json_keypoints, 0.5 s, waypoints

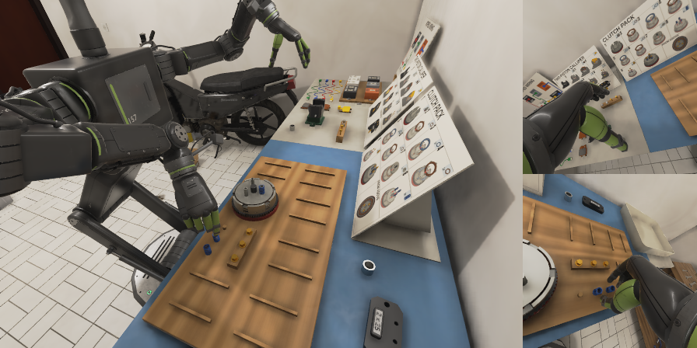R 390 -235 75, 1 0 -100, 72 -70 1, 16, tips 15 25 124, 15 69 126, 6 43 74, -10 40 66, -21 39 60. L 495 291 318, 0 0 -100, -100 0 0, 96, tips 15 12 123, 21 -106 124, 4 -106 125, -13 -107 122, -28 -104 102. Base. Camera 624 -566 505, -23 77 -60, 97 24 -7
{"right": {"points": [388.5, -234.9, 195.1, 376.7, -222.1, 75.0, 402.7, -247.4, 75.2], "thumb": [15.0, 24.8, 124.3], "index": [14.7, 69.1, 125.7], "middle": [6.3, 43.0, 74.1], "ring": [-10.2, 40.3, 65.8], "little": [-21.2, 38.7, 59.5]}, "left": {"points": [495.4, 291.3, 437.7, 437.2, 291.3, 317.8, 553.2, 291.3, 317.6], "thumb": [15.1, 12.0, 123.1], "index": [21.1, -105.7, 124.2], "middle": [4.0, -106.2, 125.3], "ring": [-12.5, -106.9, 121.5], "little": [-28.1, -104.4, 102.2]}, "base": [0.0, 0.0, 0.000]}

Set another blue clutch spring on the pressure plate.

{"right": {"points": [389.0, -234.8, 159.8, 376.7, -222.5, 39.7, 402.9, -247.7, 39.9], "thumb": [15.0, 24.6, 124.3], "index": [14.6, 69.4, 125.7], "middle": [6.1, 43.2, 74.4], "ring": [-10.3, 40.2, 65.8], "little": [-20.8, 38.8, 59.6]}, "left": {"points": [495.8, 292.2, 436.9, 437.7, 292.2, 317.0, 553.7, 292.2, 316.9]}}
